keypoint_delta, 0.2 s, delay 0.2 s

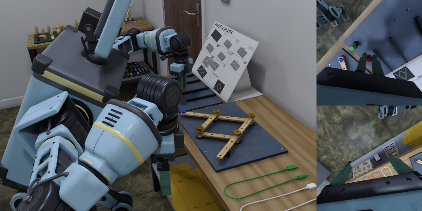R -21 513 612, 0 100 -1, 3 1 100, 110. L 59 653 1361, 0 100 1, 60 0 80, 17. Base. Camera 744, -4 48 88, 100 8 0

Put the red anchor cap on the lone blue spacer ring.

R500500500 L496504404485500489514500510 B500500500
